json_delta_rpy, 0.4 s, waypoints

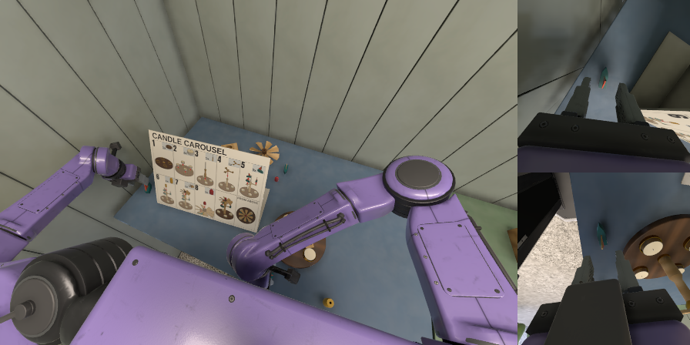R 193 12 80, 3 -26 -97, 99 12 0, 38. L 350 580 78, 24 8 -97, 32 -95 0, 42. Base. Head 17 56. Camera 118 21 709, 54 16 -83, 29 -96 0

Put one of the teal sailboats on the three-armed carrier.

{"right": {"position": {"x": -0.3, "y": 0.6, "z": -62.3}, "rotation": {"roll": 0.1, "pitch": 0.0, "yaw": -0.2}}, "left": {"position": {"x": -0.1, "y": -0.2, "z": -0.1}}, "head": {"pan": 0.1, "tilt": 0.0}}
